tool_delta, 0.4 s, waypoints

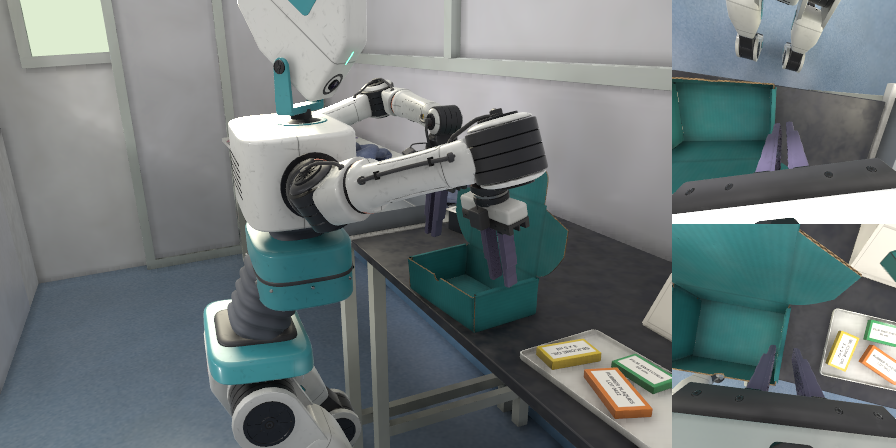R 299 466 1002, 19 98 10, 45 0 -89, 30. L 202 448 1236, -7 99 12, -59 -14 79, 10. Base. Camera 575, -2 32 95, 100 5 0

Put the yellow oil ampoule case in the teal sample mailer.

R504515496503500486559 L499535492505503467514 B500500500
